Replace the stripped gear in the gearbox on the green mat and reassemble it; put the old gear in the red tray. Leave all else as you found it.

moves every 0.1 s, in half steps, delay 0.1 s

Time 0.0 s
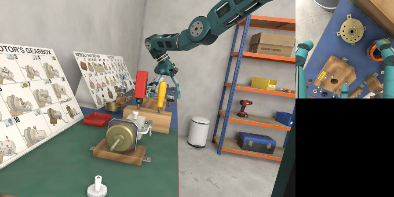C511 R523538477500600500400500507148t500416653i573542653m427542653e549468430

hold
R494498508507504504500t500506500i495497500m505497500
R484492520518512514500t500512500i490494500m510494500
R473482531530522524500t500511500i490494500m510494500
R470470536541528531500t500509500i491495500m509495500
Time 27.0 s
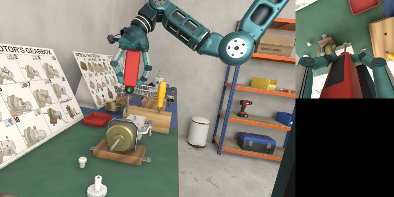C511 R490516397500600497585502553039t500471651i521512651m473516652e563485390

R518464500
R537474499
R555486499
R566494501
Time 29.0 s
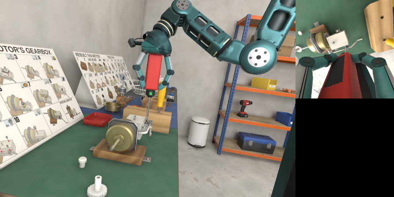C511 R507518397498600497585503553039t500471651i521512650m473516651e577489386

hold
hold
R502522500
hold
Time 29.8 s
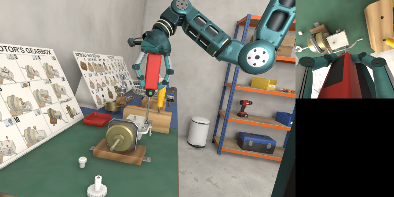C511 R507517397499600497585503553039t500471651i521512650m473516651e577489386

R502522501
hold
hold
hold
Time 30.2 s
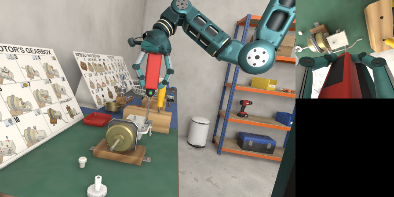C511 R507517397499600497585503553039t500471651i521512650m473516651e577489386

hold
hold
hold
R502522500
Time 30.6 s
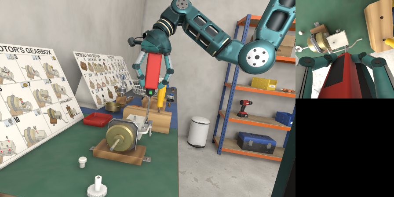C511 R507517397499600497585503553039t500471651i521512650m473516651e577489386

hold
hold
hold
hold
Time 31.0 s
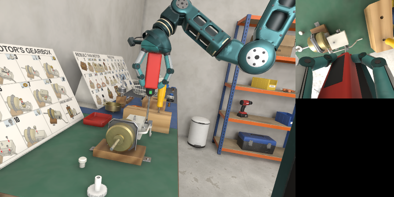C511 R507517397499600497585503553039t500471651i521512650m473516651e577489386

hold
hold
hold
hold
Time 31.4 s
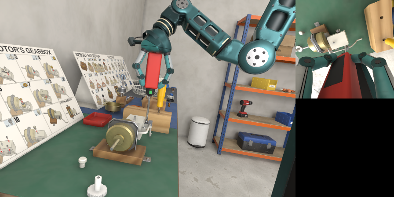C511 R507517397499600497585503553039t500471651i521512650m473516651e577489386

hold
hold
hold
R502506501
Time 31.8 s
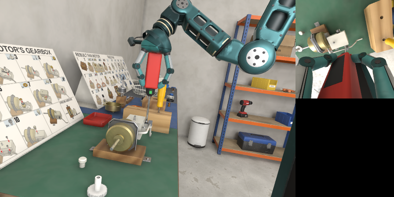C511 R507517397499600497585503553039t500471651i521512650m473516651e577489386

R502488501
R500474500
R499464496
R499470480
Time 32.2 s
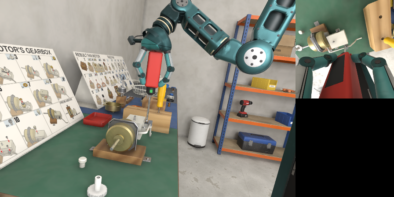C511 R507515397500600497585501553039t500471651i521512651m473516652e576489387

R497480464
R494494450498500500500
R492506449
R494522466
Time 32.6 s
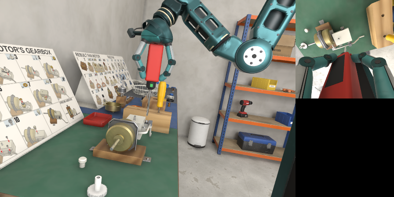C511 R506511389500600496585502553039t500471651i521512651m473516652e575489385

R499530488
R502522500
hold
hold
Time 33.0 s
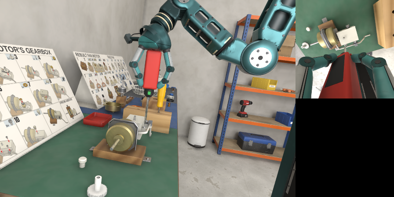C511 R505516386500600496585502553039t500471651i521512651m473516652e577489384

hold
hold
hold
hold
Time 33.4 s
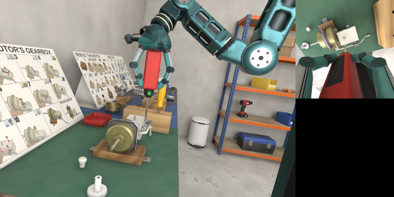C511 R505516386500600496585502553039t500471651i521512651m473516652e577489384

R500500502
hold
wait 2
R501498498
R501500498
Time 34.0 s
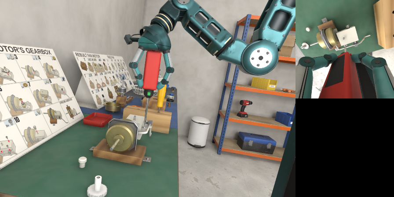C511 R505516386500600496585502553039t500471651i521512651m473516652e577489384

R501506498
R500514498
R500524500
R500530500
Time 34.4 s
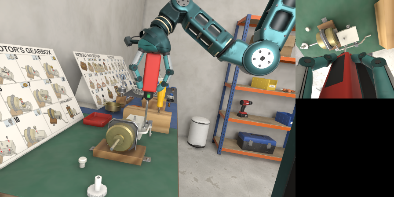C511 R505518386500600496585502553039t500471651i521512651m473516652e578489384

R504528499
hold
hold
R500526502
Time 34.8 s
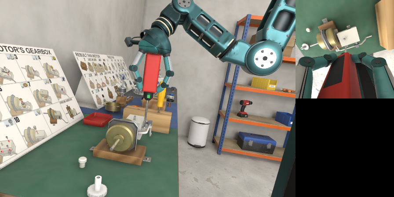C511 R505518386498600496585504553039t500471651i521512650m473516651e578489383

hold
hold
hold
R502526500
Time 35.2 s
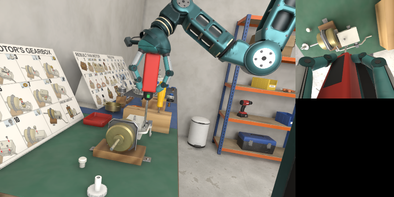C511 R505518386499600496585503553039t500471651i521512650m473516651e578489384

R502526500
hold
R502526501
hold
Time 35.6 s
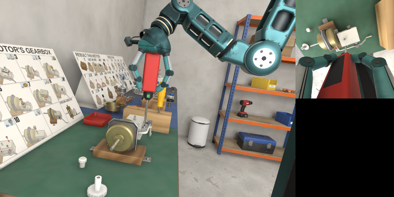C511 R505518386499600496585503553039t500471651i521512650m473516651e578489384

R502526501
hold
R502526501
hold
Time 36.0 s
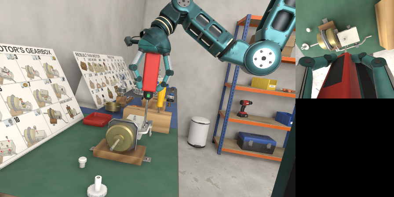C511 R505517386498600496585503553039t500471651i521512650m473516651e578489384

R502526500
hold
R502526501
R502526501
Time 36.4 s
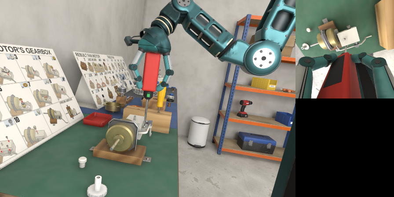C511 R505517386498600496585503553039t500471651i521512650m473516651e578489384

hold
hold
R502526501
hold
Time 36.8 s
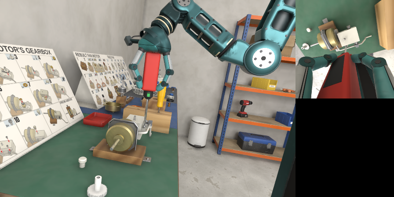C511 R505517386498600496585503553039t500471651i521512650m473516651e578489384

hold
hold
hold
hold
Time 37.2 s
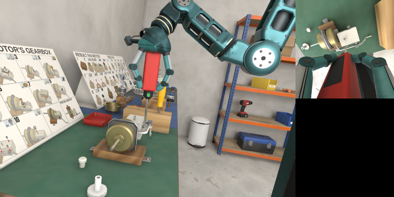C511 R505517386498600496585503553039t500471651i521512650m473516651e578489384

hold
hold
hold
R502508500
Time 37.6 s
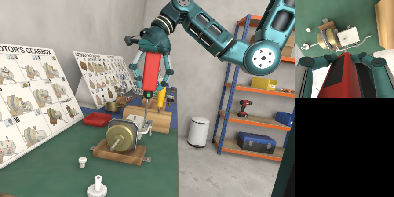C511 R505517386498600496585504553039t500471651i521512650m473516651e578489384

R502490500
R500474500
R499462504
R500462525500502500500
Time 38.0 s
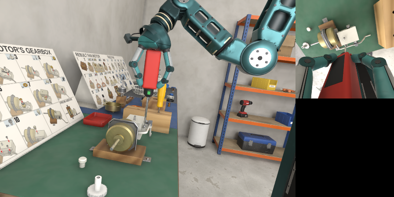C511 R505514386500600496585502553039t500471651i521512650m473516652e577489384

R498472550500504500500
R490482577500508500500
R486492594500508500500
R484500603500510500500
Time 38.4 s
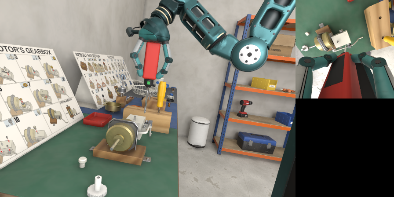C511 R504509397500600496587502549039t500471651i521512650m473516652e572488388

R486506602500510500500
R487506600500510500500
R489506599502508500500
R489506599502508500500
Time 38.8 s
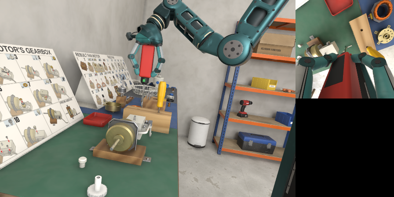C511 R501510418500600495590502543039t500471651i521512650m473516652e567485396

R488510595500508500500
R488516579500508500500
R493522555
R496516528502502501500
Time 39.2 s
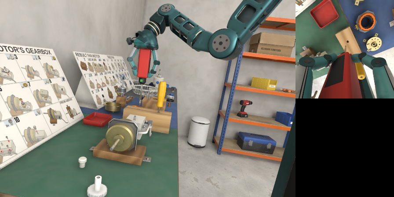C511 R499514436500600495592502539039t500471651i521512651m473516652e562480406

hold
hold
hold
hold
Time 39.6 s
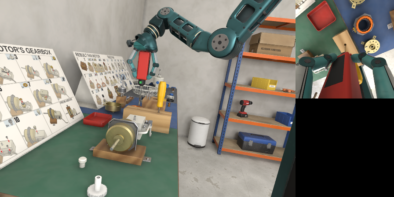C511 R498515438499600496592502538039t500471651i521512651m473516652e562480407

hold
hold
R500500498
R500510498
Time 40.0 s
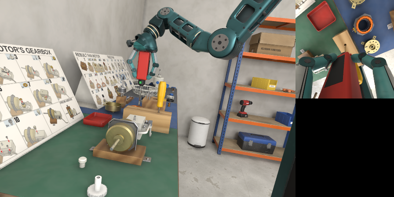C511 R498515438499600496592502538039t500471651i521512651m473516652e562480407

R500520498
R501522498
R500518498
R500510500
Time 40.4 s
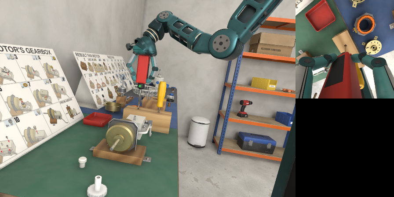C511 R498519438499600496592502538039t500471651i521512651m473516652e563480406

hold
hold
hold
R500502500
R500514500e500518500
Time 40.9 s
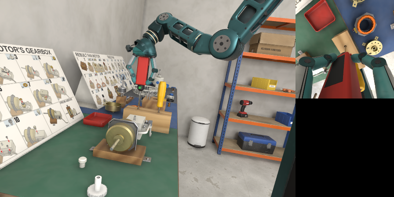C511 R498520438499600496592502538039t500471651i521512651m473516652e563481406

R502532500e500536500
R502546500e500548500
R500550500e500546500
R500546500e500544500
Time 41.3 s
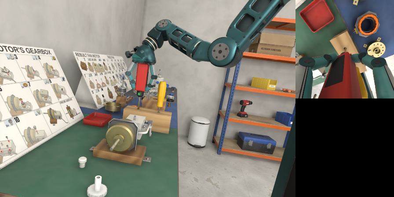C511 R498529438500600496592502538039t500471651i521512651m473516652e564489406

R500532498e498542500
R500516498e498528500
R500502500
hold
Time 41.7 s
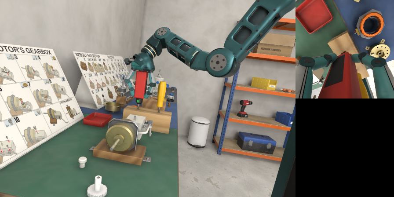C511 R498534438499600496592502538039t500471651i521512650m473516652e563495406

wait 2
Rt500523491i474486485m529484485
Rt500509497i489494496m512493496
Rt500499500i500500501m500500501
Ri501500500m499500500
Rt500499499i501501499m499501499
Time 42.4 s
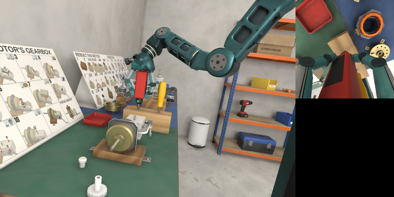C511 R498534438499600496592502538043t500469652i522513652m471517653e563495406

Rt500499499i501501499m499501499
Rt500496500i505503500m497502500
Rt500488501i514508501m490505500
Rt500488501i514508501
R500498500i510506501m494503500
